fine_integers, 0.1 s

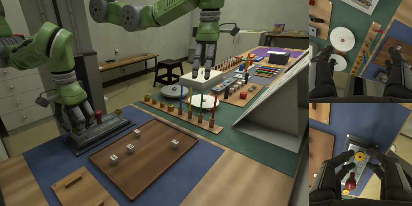R 362 -67 863, 0 -1 -100, -82 -57 0, 27, tips 18 -21 147, 18 22 147, -18 22 146, -18 -21 146. L 466 364 996, 0 0 -100, 57 -82 0, 126, tips 18 74 147, 18 -74 147, -18 -74 147, -18 74 147. Base. Camera 883 -100 1172, -76 46 -45, 53 85 -3
36159,-6731,86316,27817,-14492,20,2685,1827,-2129,14669,1842,2156,14650,-1842,2156,14622,-1842,-2119,14633,46561,36404,99556,-29949,-9443,4,12610,1842,7400,14658,1842,-7405,14655,-1842,-7406,14655,-1842,7408,14654,0,0,0

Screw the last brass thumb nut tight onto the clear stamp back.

35913,-7062,86371,30646,-6664,28,2690,1826,-2121,14670,1842,2139,14652,-1842,2110,14626,-1842,-2149,14641,46565,36400,99562,-29938,-9439,-9,12610,1842,7401,14657,1842,-7409,14653,-1842,-7409,14653,-1842,7409,14653,1,12,2
